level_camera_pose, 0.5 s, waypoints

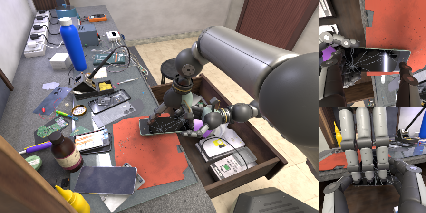R 94 509 431, -98 9 -18, -18 0 98, 73, tips 0 -45 145, 23 38 147, 0 46 147, -23 38 146. L 50 478 418, -15 99 -1, -97 -15 -18, 126, tips 0 75 145, 23 -74 147, 0 -74 146, -23 -74 147. Camera 514, 2 70 72, 100 -2 0
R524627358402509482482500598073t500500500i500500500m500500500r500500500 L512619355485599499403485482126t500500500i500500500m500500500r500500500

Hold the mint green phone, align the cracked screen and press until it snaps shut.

R524627358402509482482501598057t500502500m500497500 L516620355485599499403485483126t500501500m500500501
